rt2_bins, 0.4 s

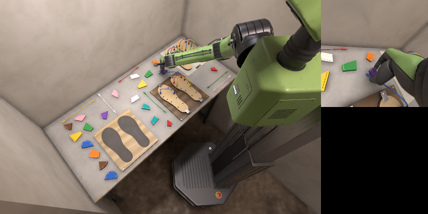R 329 -549 68, 15 1 -99, 2 -100 0, 9, tips 15 30 124, 16 63 125, 6 44 75, -10 40 66. Base. Camera 392 323 1105, -3 -49 -87, -100 5 1

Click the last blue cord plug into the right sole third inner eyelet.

0 126 125 120 131 137 78 232 128 128 128 128 128 128 128 128 128 128 128 128 128 128 128
